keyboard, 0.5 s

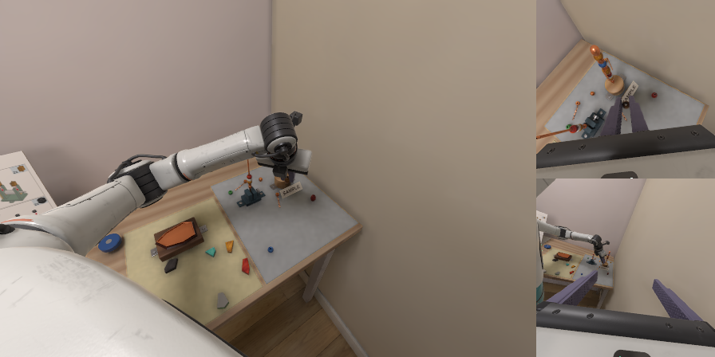R 393 32 -53, -27 34 90, 89 -26 37, 128. L 62 414 458, 16 87 48, 95 -1 -31, 17. Base. Head 28 43. Camera 520, 0 68 74, 100 0 0

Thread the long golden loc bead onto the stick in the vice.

L> a71 r77 e5 x4
